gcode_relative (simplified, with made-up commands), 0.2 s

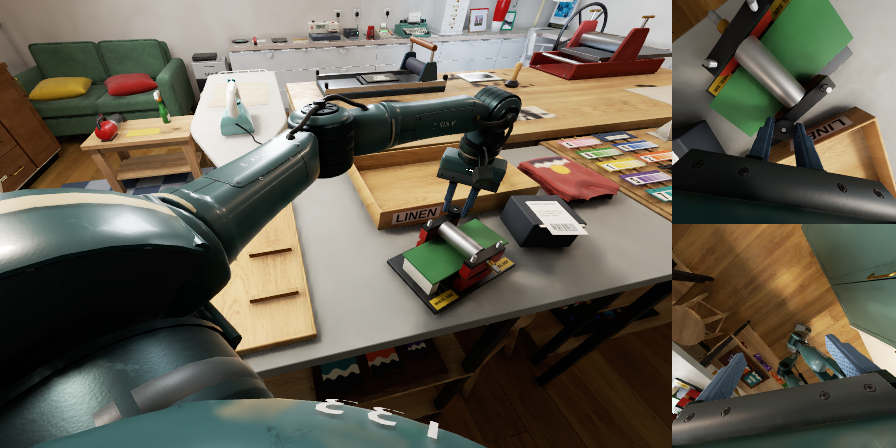R 318 -362 1094, -1 0 -100, -85 -53 1, 110. L 615 173 949, -1 1 -100, -22 97 1, 27. Base. Head 41 42. Camera 91 55 1330, 56 49 -67, 66 -75 0

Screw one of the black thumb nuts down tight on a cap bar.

T2 G91 G1 X-0.2 Y0.4 Z-0.1 A-0.3 B-0.1 C-20.8 S22.5
